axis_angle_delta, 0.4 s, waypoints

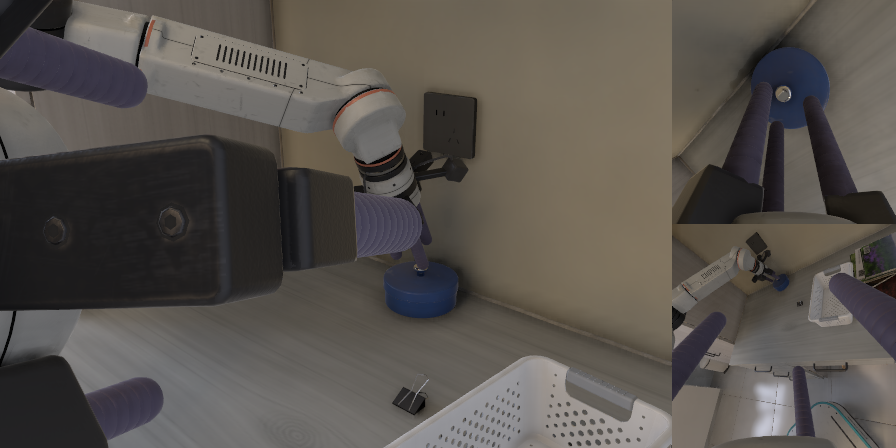R 456 85 399, 35 86 -36, 94 -32 16, 116. L 613 750 89, 30 29 -91, 27 -94 -21, 39. Camera 501 -127 487, 0 93 -37, 100 -2 -4

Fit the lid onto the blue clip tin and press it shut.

right position: -0.2 0.0 0.0; rotation: 0.46 -0.88 -0.08 0.1
left position: -3.3 -5.0 7.3; rotation: -0.83 0.53 -0.18 0.3; gripper: 11.6
